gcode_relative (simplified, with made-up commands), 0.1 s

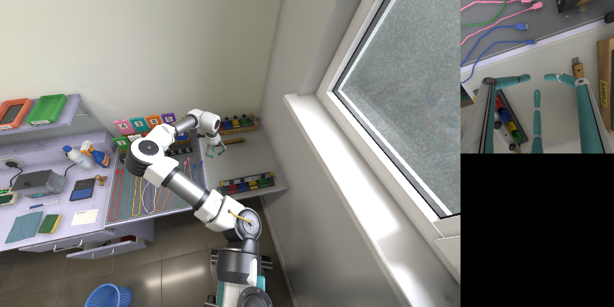R 238 -657 110, 1 -5 -100, -49 -87 4, 36, tips 0 -24 199, 21 12 199, -21 12 199. Base. Head -84 56. Camera 83 -79 997, 6 -55 -83, -99 -11 0

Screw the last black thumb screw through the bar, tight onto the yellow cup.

G91 G1 X15.8 Y-19.8 Z-2.5 A-0.5 B0.8 C11.8 S35.7
